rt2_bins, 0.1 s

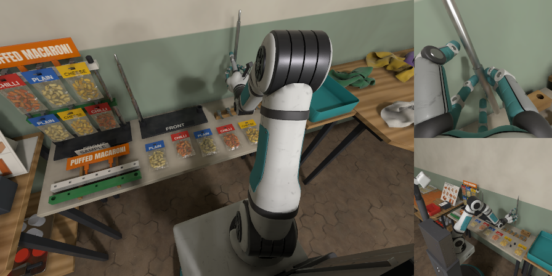R 713 -224 224, 96 -27 1, -8 -30 -95, 95, tips 0 -75 147, 14 -3 150, 10 12 150, -44 61 146, -16 -4 151. Base. Camera 13 161 718, 57 -20 -79, -33 -94 0

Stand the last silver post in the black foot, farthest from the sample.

0 127 146 124 128 127 134 127 128 128 128 128 128 128 128 128 128 128 128 128 128 128 128 128 128 128
